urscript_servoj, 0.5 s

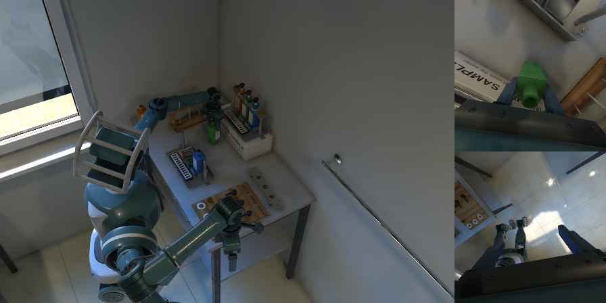R joints -9 133 36 96 -44 102 -151, 362 -316 472, 0 0 -100, 0 -100 0, 110. L joints 80 69 -90 49 -86 81 20, 447 635 110, 0 0 -100, -66 75 0, 49. Torso joints 412. Base. Camera 230 -1006 1640, 12 68 -72, 99 -16 1
servoj([-0.1604, 2.3289, 0.6197, 1.6816, -0.7637, 1.7815, -2.6316]) # right
rq_move(0) # right
servoj([1.4014, 1.2064, -1.5772, 0.8483, -1.5060, 1.4107, 0.3544]) # left
rq_move(141) # left
set_torso([0.412])
set_base([0.000, 0.000, 0.0000])

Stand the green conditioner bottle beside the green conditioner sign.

servoj([1.4585, 1.3316, -1.5565, 1.1021, -1.5483, 1.4748, 0.1972]) # left
rq_move(152) # left
